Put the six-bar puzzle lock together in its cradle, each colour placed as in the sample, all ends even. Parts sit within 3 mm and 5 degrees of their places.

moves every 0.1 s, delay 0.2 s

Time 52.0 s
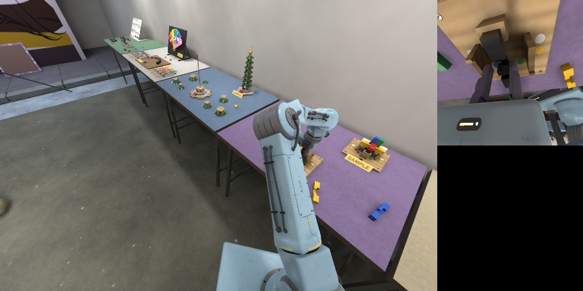C546 R604645379499600500562500422030e541567335

R515482479516502489500
R521487470519502487500
R524492465519502486500
R525495463516503487500
R523497463512503489500
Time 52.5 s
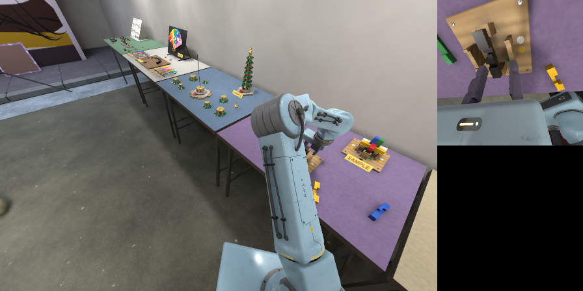C546 R611636370514597520561508421040e537556326

R523499464510503490500
R523500462509503491500
R524502460507502492500
R525503457506502492500e512502504
R529504454505503492500e512512517
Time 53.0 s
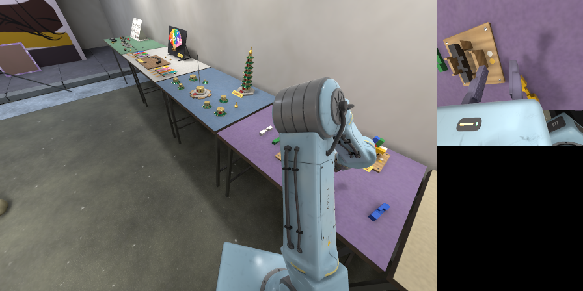C546 R624635350534585541559515421040e544542312

R532507452503504492500
R537511452501504492500
R538514453498505492500
R531518455495506494500
R521521458493506495500
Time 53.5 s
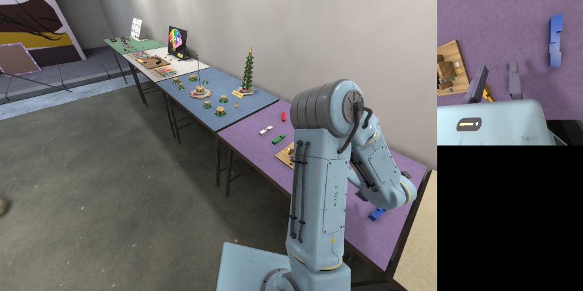C546 R640638325549575545556513418040e556546318

R509518468494504497500
R501512480496502498500
R498505490
hold
hold
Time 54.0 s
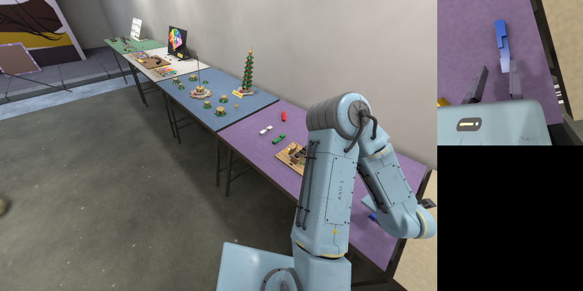C546 R650647305558574533549500413040e571557327

hold
hold
R500504502500501500500
R501509504
R502513505500501500500
R503514504
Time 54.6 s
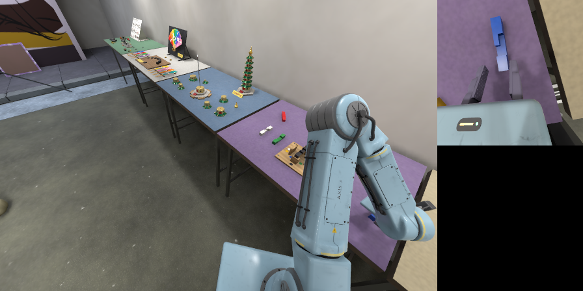C546 R649649306558574532549500413040e571559329

R502513504
R502511503
R502508502
R501504502
R500501501
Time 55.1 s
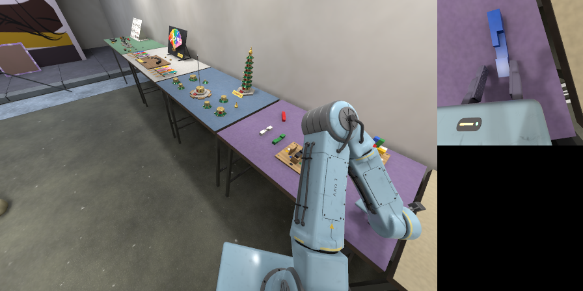C546 R651655308559574532548500412040e573566333

hold
R500501499500500500460
hold
R500500500
hold
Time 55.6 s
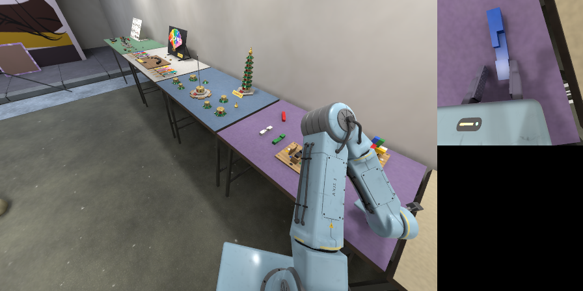C546 R651656308559574532548500412038e574567334

hold
hold
hold
hold
R500496500
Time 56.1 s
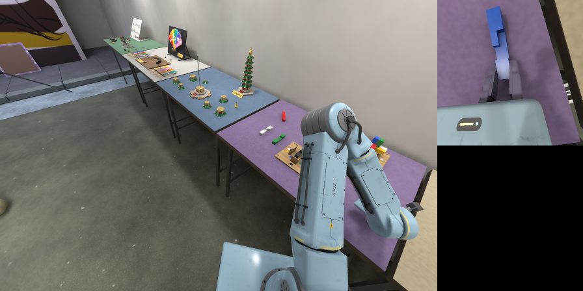C546 R651656308559574532548500412018e574567334

R500491500
R499481503497497500500
R498473507494492498500
R493468512487482496500
R489468515480474495500
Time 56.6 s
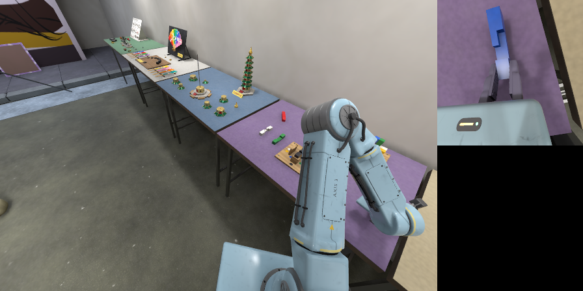C546 R650648309558575532553495415018e569559329

R486470517477468494500
R486474519476466493500
R484477523476463492500e472484483
R483479525477463493500e476486483
R482481527478462494500e479487482
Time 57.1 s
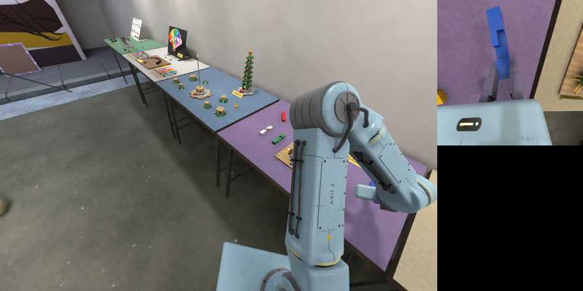C546 R644634318549581531585464461018e555548320

R481482527480462494500e482489484
R479484530480461494500e484491486
R479487530481461494500e488492488
R478488532483460494500
R477490533484459495500
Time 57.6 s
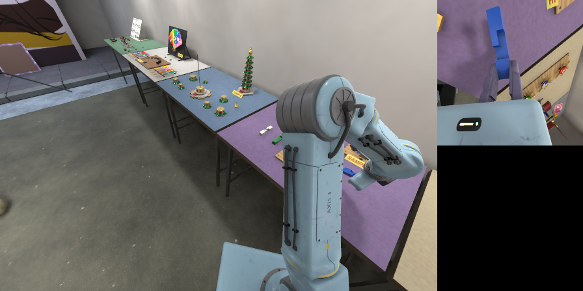C546 R632624335536589529573454550018e543540309

R477491533485459495500
R477492533486459495500
R477494534487459495500
R476495535488457495500
R476496534489457496500e507500500
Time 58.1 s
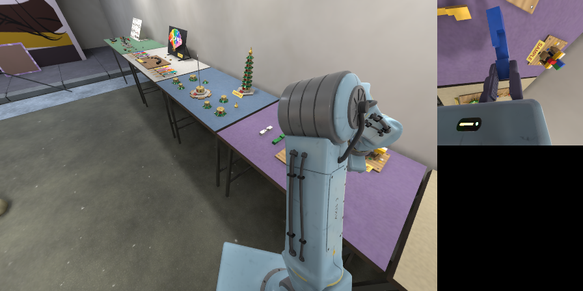C546 R621619351524593527516469594018e542537305

R477497532491457496500e508502503
R478500532492457496500e511502505
R478500531493457496500
R478501531494456497500
R479502529495456497500
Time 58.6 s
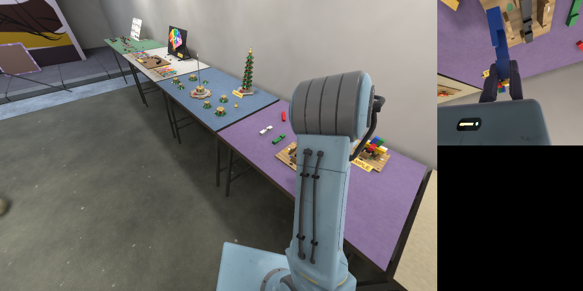C546 R608618369511596524439488578018e546537306

R482503527497456497500
R482504525498456497500
R483505523499456498500e513508511
R484506521500456498500
R486507520502458498500
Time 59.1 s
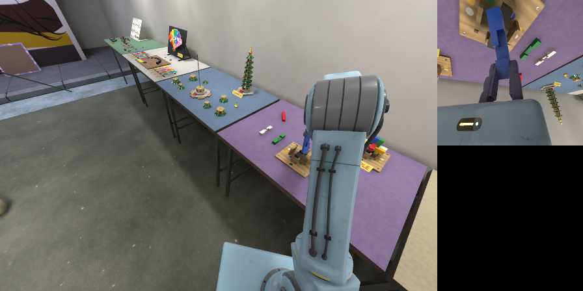C546 R596620385496598520400496498018e556541312

R488507517503460499500
R490507513502470499500
R494505509502481499500
R497503504501491500500
hold
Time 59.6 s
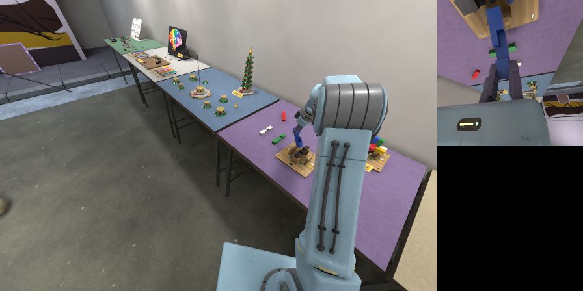C546 R590623393487598518419499442018e562545315

R500500500500500500500
hold
hold
R501500498503500503500
R503501496508500506500
R508502491513500511500
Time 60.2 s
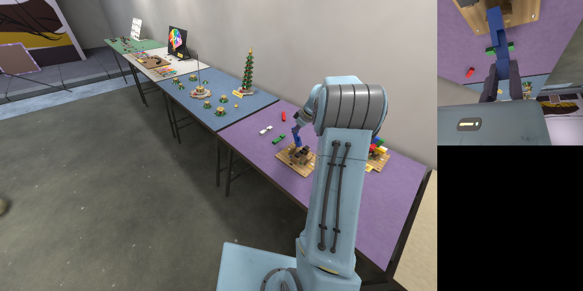C546 R590624393484597519422499438018e564545315

R509503489518500516500
R511504487520500517500e531493480
R510505487519500515500e530496483
R508508490515500512500
R507511492512500510500
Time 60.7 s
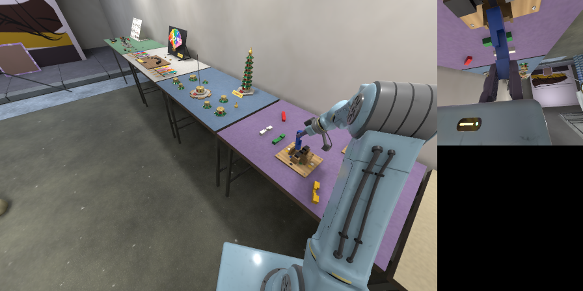C546 R594625388461579547422499437018e578541306

R504515495508500506500
R502517497504500503500
R501514498502500502500
R501508499
R500504499
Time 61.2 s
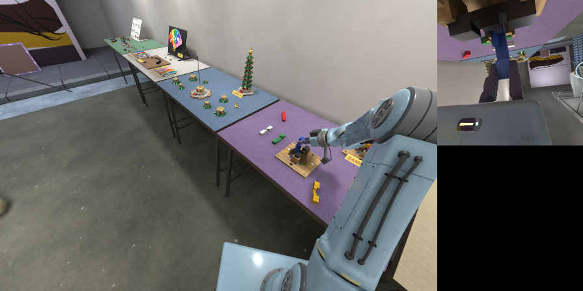C546 R597632385453568557422499437018e587543305

hold
hold
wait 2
R500501501500507500500
R500502502500514500500
R500502502500516500500
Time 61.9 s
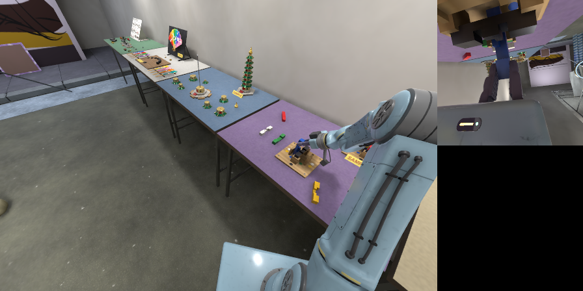C546 R597634385454567558421499438018e587544305

R502503501500515499500
R502502500500509499500
R501501499500503500500
R502501500
R503501500
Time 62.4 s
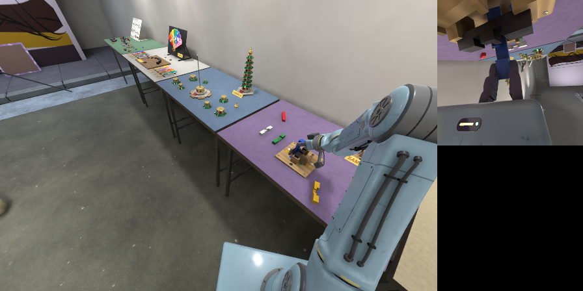C546 R597635386468568567410499457018e584541304

R502501500500498499500
R502501499500496500500
R501501498500491500500
R501501497500486500500
R501501495500485500500
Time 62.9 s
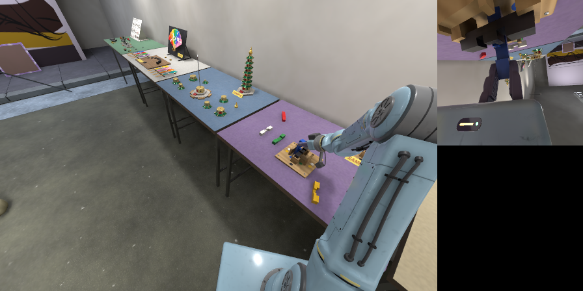C546 R598635385465567566411499454018e586542304

R501501494499488500500
R501501495499493499500
R502500497
R502500497
R501500498500500500500
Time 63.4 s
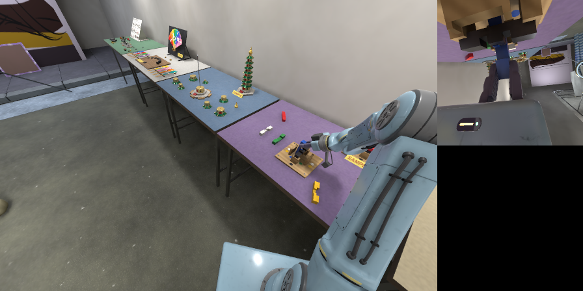C546 R599635383453567558422499438018e590544305

hold
R500500500
hold
hold
R500500500500500500511
hold
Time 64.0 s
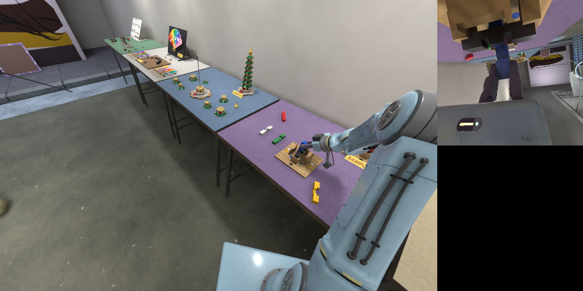C546 R599635382453567557422499437018e590544304

hold
hold
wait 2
R500498499
R501494497
R502486495498503501500
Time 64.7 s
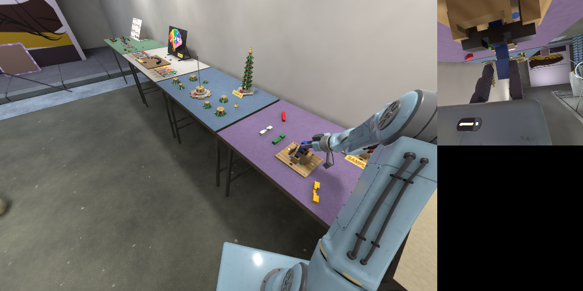C546 R599635382453567557422499437030e590544304

R502480495496507503510
R500478498491515507500
R498480501486524511500
R496484504485529513500
R496489505485531513500
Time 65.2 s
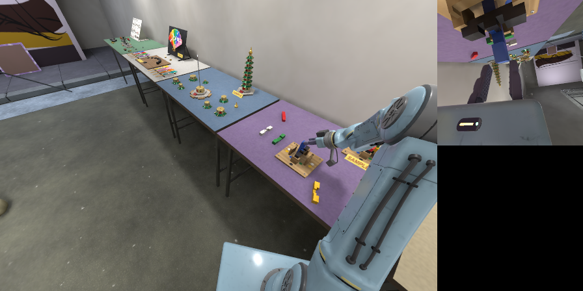C546 R600627381456569558415490448037e585540300

R496492506486531514500
R494492506487532514500
R494493507488534514500
R493495507490534514500
R493495507492534514500
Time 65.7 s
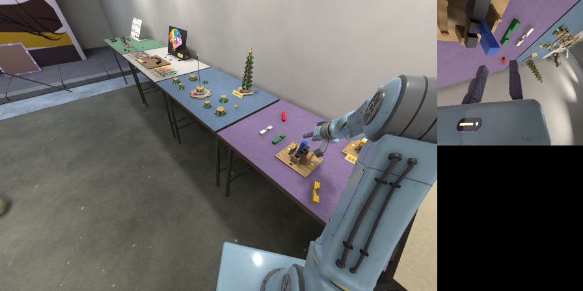C546 R597620383474577558410459514040e570535299

R493496508493534514500e475499504
R492498508494534514500e474501506
R491499509495535514500
R492500508497535514500
R492501509498536514500
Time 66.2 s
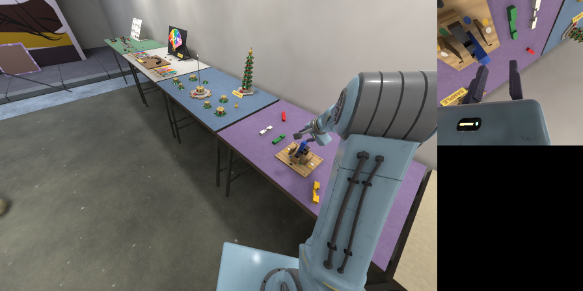C546 R593618387491581558451445568040e557534301

R491502509500536514500
R490504510502538515500
R490506509504539515500
R490507510505540515500
R491509509507540515500e456522517
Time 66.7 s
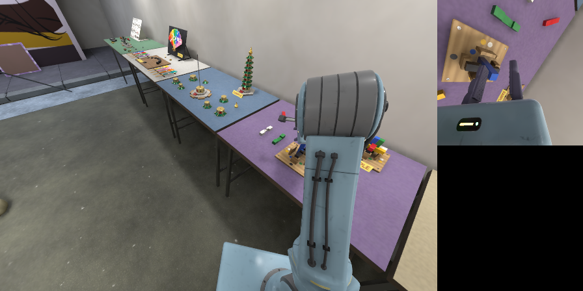C546 R588619392509581557520442579040e541538306

R491511509509539515500
R491513509511539515500
R491514509513539514500
R492516508514538514500
R492518507516537514500
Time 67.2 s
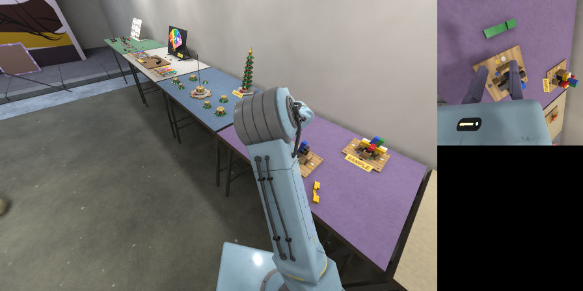C546 R584624397527579555576447537040e522549313

R493520507517535513500
R494521506518533512500
R495522506519532512500
R495525505520531511500
R495528504520528510500
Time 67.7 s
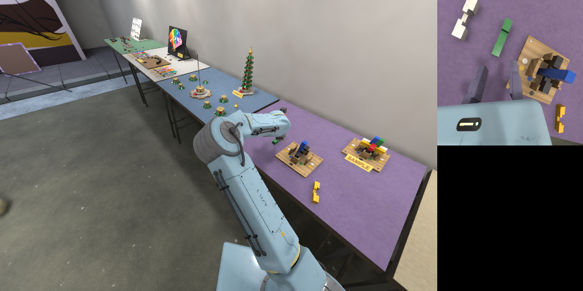C546 R580635401547571552587472459040e497577322

R496525503516521508500
R498518502510513505500
R499510501505506502500
hold
hold
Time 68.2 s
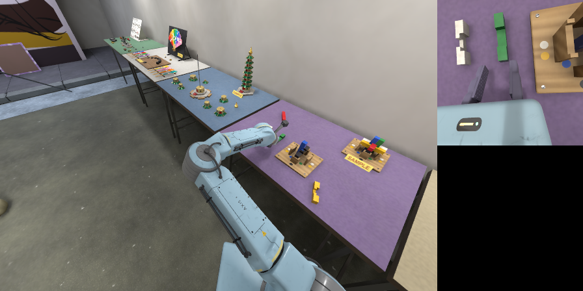C546 R578647403558565550566499425040e489595325

R500500500
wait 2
R501504502
R502509504500501500500
R503514506
R503515506
